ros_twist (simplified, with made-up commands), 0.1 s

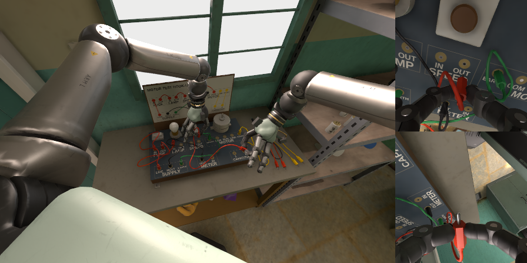R 493 -14 180, -52 40 -75, -84 -42 35, 8, tips 0 -16 129, 23 95 135, 0 10 131, -23 95 135. L 566 202 107, -21 -11 -97, 72 -69 -7, 5, tips 0 12 144, 23 -78 145, 0 -11 146, -23 -77 145. Base. Head 22 50. Camera 128 29 684, 59 24 -77, 38 -93 0

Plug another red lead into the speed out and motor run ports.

right_twist: {linear: {x: 0.004, y: 0.082, z: 0.074}, angular: {x: 0.59, y: 0.35, z: 0.16}}
right_gripper: {position: 0.000}
right_thumb: {thumb_x: 0.000, thumb_y: 0.000, thumb_z: 0.000}
right_index: {index_x: 0.000, index_y: 0.000, index_z: 0.000}
right_middle: {middle_x: 0.000, middle_y: 0.000, middle_z: 0.000}
right_ring: {ring_x: 0.000, ring_y: 0.000, ring_z: 0.000}
left_twist: {linear: {x: 0.003, y: 0.002, z: -0.042}, angular: {x: 0.00, y: 0.00, z: 0.00}}
left_gripper: {position: 0.000}
left_thumb: {thumb_x: 0.000, thumb_y: 0.000, thumb_z: 0.000}
left_index: {index_x: 0.000, index_y: 0.000, index_z: 0.000}
left_middle: {middle_x: 0.000, middle_y: 0.000, middle_z: 0.000}
left_ring: {ring_x: 0.000, ring_y: 0.000, ring_z: 0.000}
cmd_vel: {linear: {x: 0.000, y: 0.000}, angular: {z: 0.00}}
head: {pan: 0.00, tilt: 0.00}
